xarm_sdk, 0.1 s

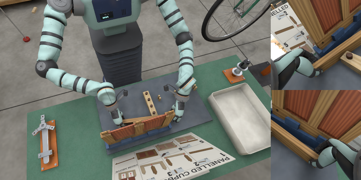R 580 -103 46, 4 25 -97, 99 -17 0, 15, tips 13 24 105, 17 52 106, 3 52 106. L 622 145 44, -4 -26 -97, -99 16 0, 15, tips 13 -26 105, 18 -54 105, 4 -55 105. Base. Camera 814 -98 832, -44 12 -89, 29 96 -2
right.set_servo_cartesian([580.1, -102.7, 45.5, -179.9, -14.6, 80.4])
right.set_gripper_position(163)
right.move_thumb(12.7, 24.0, 104.6)
right.move_index(17.3, 52.0, 105.7)
right.move_middle(3.5, 52.2, 105.5)
left.set_servo_cartesian([621.7, 144.6, 44.4, 179.9, -15.0, -99.2])
left.set_gripper_position(163)
left.move_thumb(12.6, -26.4, 104.6)
left.move_index(17.8, -54.1, 105.4)
left.move_middle(3.6, -54.8, 105.4)
base.move(0.0, 0.0, 0.0)

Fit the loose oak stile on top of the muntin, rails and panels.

right.set_servo_cartesian([580.0, -102.5, 61.6, -179.9, -14.6, 80.4])
right.set_gripper_position(5)
right.move_thumb(13.7, 36.4, 101.5)
right.move_index(17.5, 43.9, 102.6)
right.move_middle(3.5, 47.0, 103.4)
left.set_servo_cartesian([621.7, 144.7, 60.4, 179.9, -15.0, -99.2])
left.set_gripper_position(10)
left.move_thumb(13.8, -38.1, 101.1)
left.move_index(16.9, -47.0, 103.5)
left.move_middle(3.7, -49.8, 103.7)
base.move(0.0, -0.1, 0.0)
